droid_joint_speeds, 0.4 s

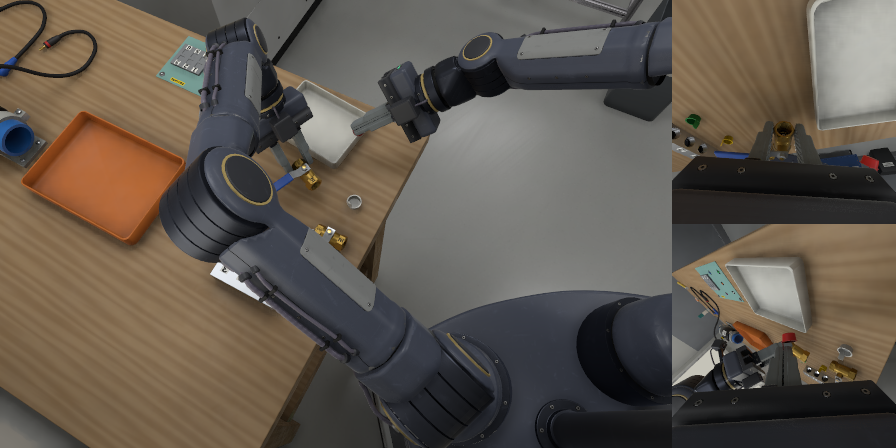R joints -29 50 2 87 56 30 28, 492 207 100, 10 81 -58, -67 -37 -64, 0. L joints 30 43 28 70 -26 93 28, 471 323 52, -39 -23 -89, 44 -90 4, 28. Torso joints 463. Camera 46 302 779, 38 -3 -92, -18 -98 -4

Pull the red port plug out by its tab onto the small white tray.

[-0.23, 0.44, -0.40, -0.76, -0.16, 0.47, 1.12, 1.00, -0.02, 0.07, -0.06, 0.02, -0.07, -0.07, 0.04, 1.00, 0.000]
